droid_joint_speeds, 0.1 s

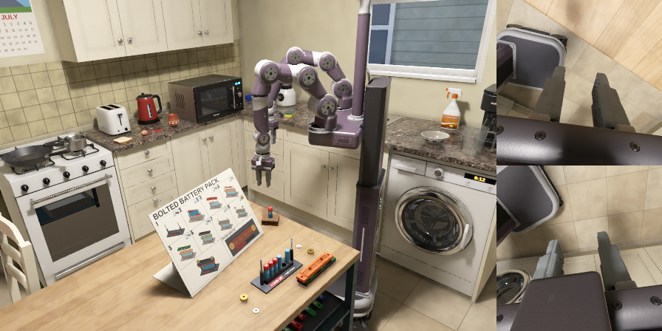R joints -21 31 35 89 0 25 -51, 422 -51 158, 0 0 -100, 95 -31 0, 43. L joints 42 34 33 114 -1 1 -128, 272 376 115, -1 -1 -100, 100 4 -1, 33. Torso joints 882. Base. Camera -332 1684 831, 42 -81 -40, -90 -44 -5

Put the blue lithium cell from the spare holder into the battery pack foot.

[0.00, 0.00, 0.00, 0.00, 0.00, 0.00, -0.01, 0.55, 0.76, 0.19, -0.13, -0.24, 0.34, 0.16, -0.74, 0.63, 0.000, 0.000, 0.000, 0.00]
